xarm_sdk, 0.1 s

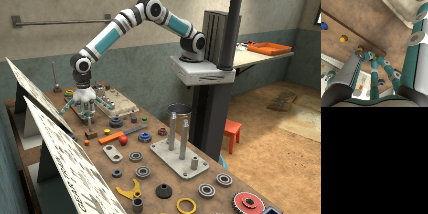R 665 262 34, -1 0 -100, -6 100 0, 9, tips 0 -12 148, 112 -36 130, 8 10 148, -7 10 148, -113 -37 129. Base. Camera 588 1258 572, -24 -86 -45, -97 25 4
arm.set_servo_cartesian([664.8, 261.6, 33.9, -179.9, -0.3, -176.5])
arm.set_gripper_position(46)
arm.move_thumb(0.0, -12.5, 147.6)
arm.move_index(111.8, -36.0, 130.3)
arm.move_middle(7.6, 9.8, 147.5)
arm.move_ring(-7.0, 9.7, 147.6)
arm.move_little(-112.8, -36.7, 129.1)
base.move(0.0, 0.0, 0.0)

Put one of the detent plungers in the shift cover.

arm.set_servo_cartesian([664.0, 261.5, 44.4, -179.9, -0.4, -176.5])
arm.set_gripper_position(0)
arm.move_thumb(0.0, -5.5, 141.6)
arm.move_index(105.8, -34.0, 135.3)
arm.move_middle(2.6, 3.9, 142.5)
arm.move_ring(-2.1, 2.7, 141.6)
arm.move_little(-106.8, -34.7, 134.1)
